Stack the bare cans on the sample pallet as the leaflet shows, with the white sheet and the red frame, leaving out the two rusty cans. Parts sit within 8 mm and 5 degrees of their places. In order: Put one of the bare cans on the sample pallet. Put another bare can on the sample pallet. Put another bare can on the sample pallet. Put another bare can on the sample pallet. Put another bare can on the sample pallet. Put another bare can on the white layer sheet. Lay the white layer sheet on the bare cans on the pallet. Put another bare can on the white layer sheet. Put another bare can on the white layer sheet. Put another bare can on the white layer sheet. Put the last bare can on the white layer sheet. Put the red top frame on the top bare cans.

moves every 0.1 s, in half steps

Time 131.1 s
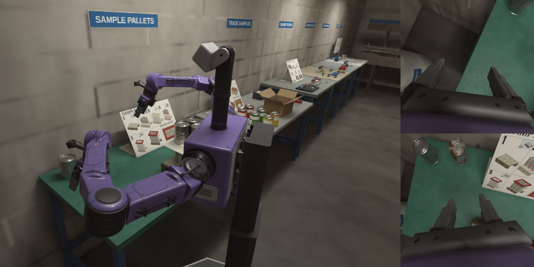C525 R426629582456589513528500596050e528591604 L395652459459589520542499591094e447606370

B511500411
B510500413
B510500416
B509500421
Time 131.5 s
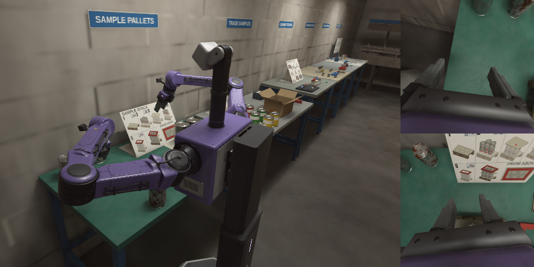C525 R451629605461589523550500587050e555591604 L392652493464589529562500578094e422606394

B509500425
B508500430
B508500435
L500500498 B508500440
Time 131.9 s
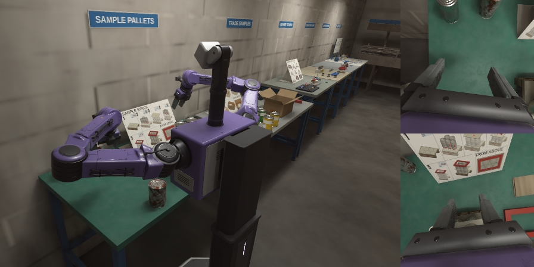C525 R475629620465589530565500576050e577591598 L396652521470589535576500565094e406606418

B507500445
R498500498 B506501450
B505501456
R498498498500498500500 L500498498 B505501463
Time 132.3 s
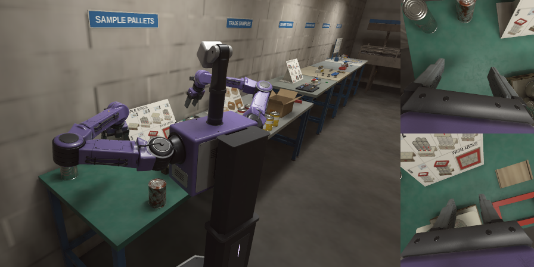C525 R493629627470589534575500566050e591591592 L402652540475589539584500554094e398606437

B505501468
L498500498 B504501474
B503501481
B501501488
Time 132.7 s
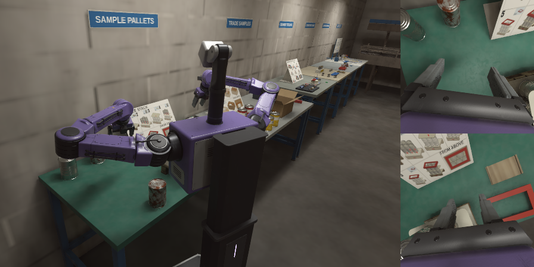C525 R503629631472589536579500561050e599591588 L406652551478589541588500548094e394606448

R498500498 B501501495
hold
L498500498
hold
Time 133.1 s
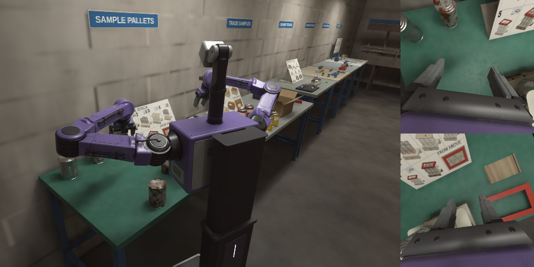C525 R505629631473589536580500560050e600590588 L406652552479589541588500547094e393606449

hold
hold
R512516499500498500500 L482506496500498500500 B500500500
R526534500 L462514495500494500500
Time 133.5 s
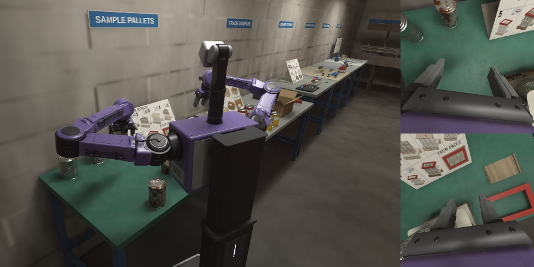C525 R505630631473589536580500560050e600591588 L406652552479589541588500547094e394607449

R544564500498494500500 L430526492500486500500
R558582499498492498500 L413532488500478500500
R570598500498490498500 L393540487500472500500
R572606498498488498500 L385542484500468500500
